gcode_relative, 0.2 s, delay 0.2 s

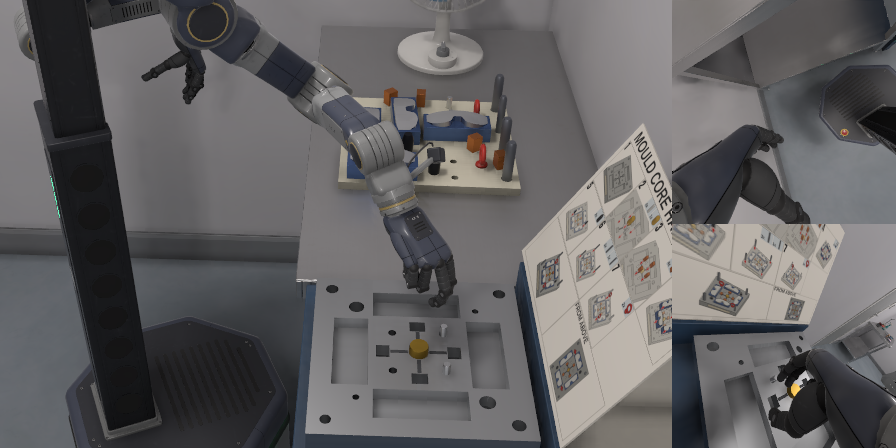R 312 -587 115, 0 -1 -100, 26 -96 1, 38, tips 15 21 124, 24 73 126, 6 73 125, -10 41 62, -21 40 57. L 116 257 63, -67 14 -73, -75 -9 66, 96, tips 15 12 123, 21 -106 124, 4 -106 125, -13 -107 122, -28 -104 102. Base. Camera -244 -1524 1087, 31 72 -62, 92 -39 1

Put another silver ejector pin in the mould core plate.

T1 G91 G1 X25.6 Y42.1 Z-0.1 A0.1 B0.0 C6.6 S37.5
T1 M100 (ring) 0.0 -0.3 1.0
